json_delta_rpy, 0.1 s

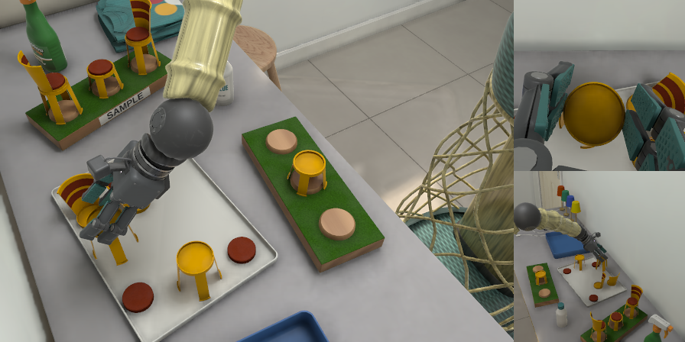R 988 -80 146, 64 -16 -75, -24 -97 1, 61. Base. Camera 942 434 797, -26 -58 -77, -91 41 0

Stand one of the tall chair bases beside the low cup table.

{}
